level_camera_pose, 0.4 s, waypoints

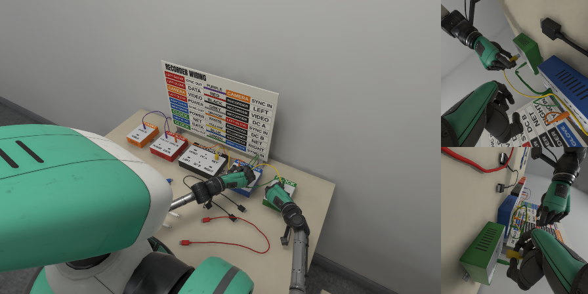R 228 835 601, 40 41 82, -87 -10 48, 4, tips 18 33 106, 19 59 109, 6 45 62, -10 43 56, -22 42 51. L 89 775 666, 36 7 93, -93 -1 36, 9, tips 18 -30 106, 18 -65 108, 6 -43 74, -10 -40 66, -21 -39 60. Base. Camera 917, -1 70 71, 100 1 0
R557709400540541582413490548004t500500500i500500500m500500500r500500500l500500500 L522694416536507593407499536009t500500500i500500500m500500500r500500500l500500500 B500500500

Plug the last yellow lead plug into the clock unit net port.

R557710400540541582413490548000t500505497i501493496m500500501 Lt499500501r500500499l499500499
